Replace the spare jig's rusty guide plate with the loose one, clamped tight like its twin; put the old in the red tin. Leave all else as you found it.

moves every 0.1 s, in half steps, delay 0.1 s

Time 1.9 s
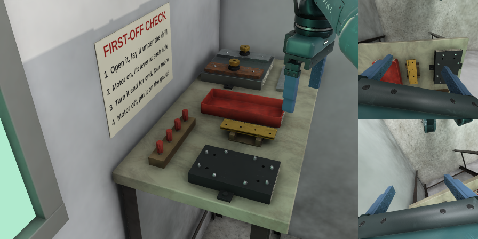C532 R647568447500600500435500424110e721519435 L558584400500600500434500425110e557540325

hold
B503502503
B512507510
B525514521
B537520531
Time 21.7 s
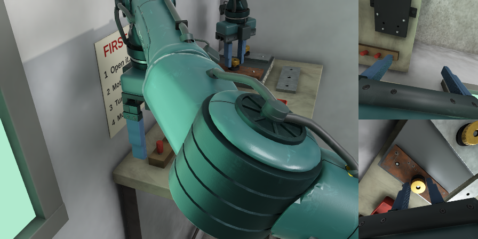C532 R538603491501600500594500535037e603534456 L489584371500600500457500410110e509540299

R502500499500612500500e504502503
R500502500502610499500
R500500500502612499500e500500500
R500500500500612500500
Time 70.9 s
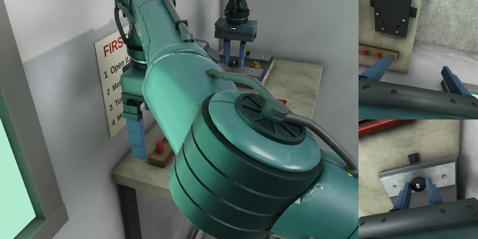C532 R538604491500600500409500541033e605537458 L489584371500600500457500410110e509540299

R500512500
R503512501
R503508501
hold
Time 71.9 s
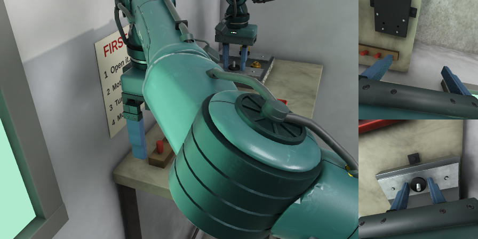C532 R538607491500600500409500541044e605538459 L489584371500600500457500410110e509540299

R500496500
R500482500
R500466500
R505454502505500497500
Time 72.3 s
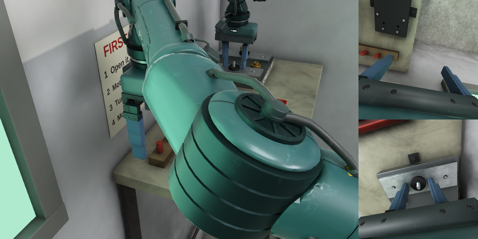C532 R539603491500600500409500541044e605536458 L489584371500600500457500410110e509540299

R514454504511500494500
R527468508522500490500
R538488511529500486500
R543498513533500485500e528480496
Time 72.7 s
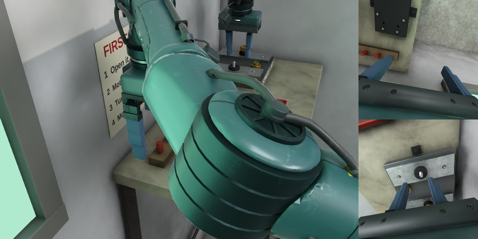C532 R544597493506599514409500541044e608530456 L489584371500600500457500410110e509540299

R542500514533500485500e528490501
R539504513533500485500e523496504
R535506510534500484500e514498501
R526512506533500485500e504504503
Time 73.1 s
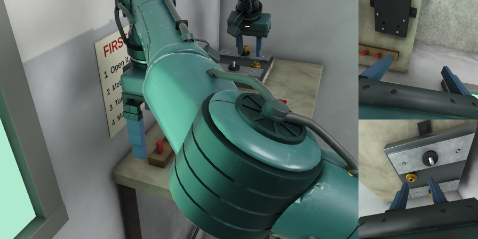C532 R552597496517591538409500541044e613529456 L489584371500600500457500410110e509540299

R519516506531500485500e495506503
R514516504527500487500e487504500
R510514501521500489500e488508502
R507510501514500492500e493510504
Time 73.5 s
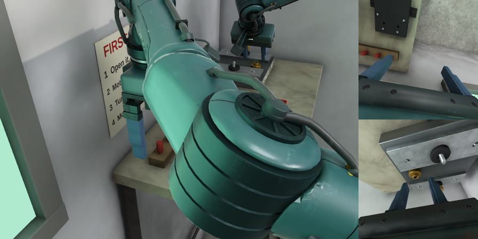C532 R555600497525580555409500541044e611530457 L489584371500600500457500410110e509540299

R505506502511500494500e498510505
hold
hold
hold
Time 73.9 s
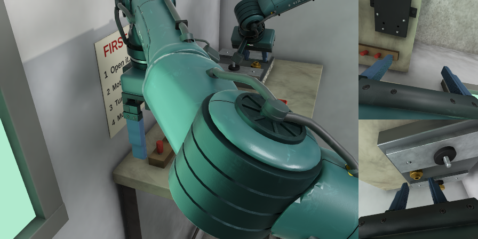C532 R556601497526577559409500541044e611531457 L489584371500600500457500410110e509540299

R501516502
R502530504
R505532504
R504522503
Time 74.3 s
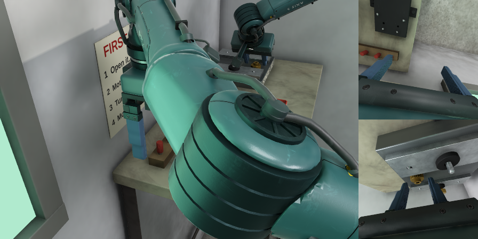C532 R556606497527577559409500541044e610533458 L489584371500600500457500410110e509540299

R503512501
R500504500
hold
hold
R500500500500500500460
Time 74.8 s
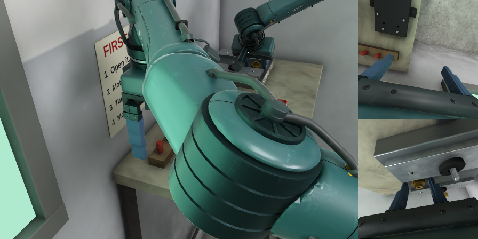C532 R557607498527577559409500541044e610533458 L489584371500600500457500410110e509540299

R500500500500500500460
R500500500500500500461
hold
hold
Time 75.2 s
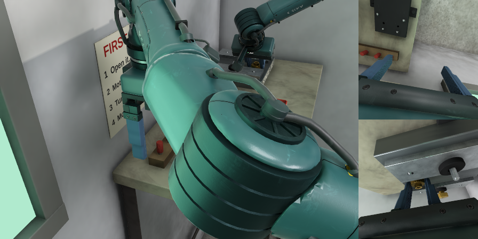C532 R557607498527577559409500541028e610533458 L489584371500600500457500410110e509540299

hold
R500494500
R500484500
R499470498498500501500
R501458497496500502500
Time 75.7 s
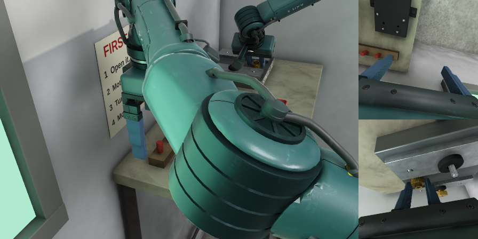C532 R556604497526577558409500541028e611532458 L489584371500600500457500410110e509540299

R503460489491500505500
R509476479482500510500
R515492469473500513500
R518502465467500515500
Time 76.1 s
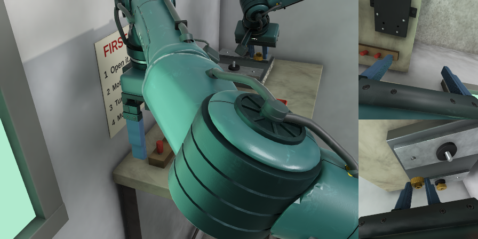C532 R558599494521585548409500541028e618531459 L489584371500600500457500410110e509540299

R517504464465500515500
R516504462463500516500
R517502461463502516500e554534516
R518504463466502516500
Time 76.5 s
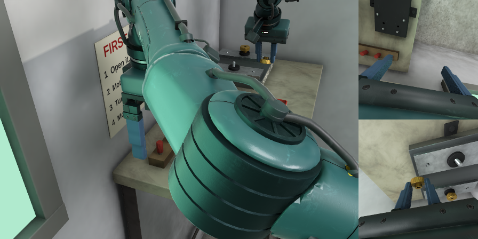C532 R562599486511596525409500541028e630536462 L489584371500600500457500410110e509540299

R517504464466500516500
R516504462465500515500
R517502461463500516500
R517504461464500517500
